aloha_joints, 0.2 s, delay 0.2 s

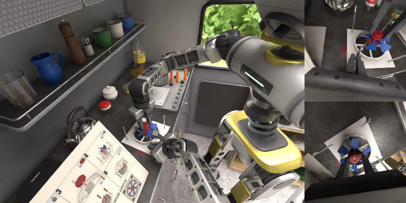R joints 55 39 -60 106 65 -102 112, 424 -171 943, 0 0 -100, -82 -57 0, 36. L joints 58 25 -95 109 17 -46 55, 415 -75 899, 48 -60 -64, -78 -63 0, 5. Torso joints 478. Base. Camera 441 306 1491, -10 -74 -66, -98 20 -8
[1.014, 0.442, -1.666, 1.898, 0.301, -0.795, 0.955, 0.05, 0.956, 0.689, -1.052, 1.847, 1.143, -1.776, 1.953, 0.33, 0.478, 0.000, 0.000, 0.000]

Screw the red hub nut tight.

[1.013, 0.442, -1.666, 1.898, 0.301, -0.797, 0.956, 0.00, 0.991, 0.698, -1.086, 1.846, 1.169, -1.760, 1.584, 0.79, 0.478, 0.000, 0.000, 0.000]
